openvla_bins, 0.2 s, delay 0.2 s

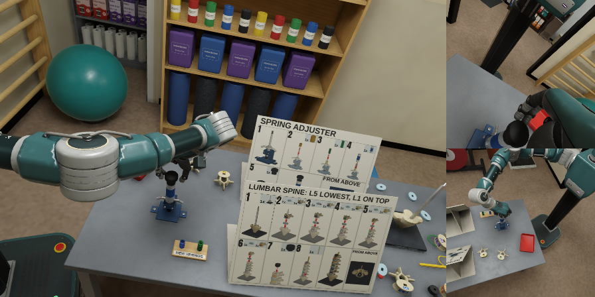R -144 77 874, -16 72 67, -96 -26 5, 42, tips 15 18 124, 24 75 126, 7 75 125, -10 40 66, -21 39 60. Base. Camera 846, 16 -72 -67

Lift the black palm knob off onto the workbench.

128 128 128 116 186 183 112 128 128 128 128 128 128 128 128 128 128 128 128 128 128 128 128 128 128
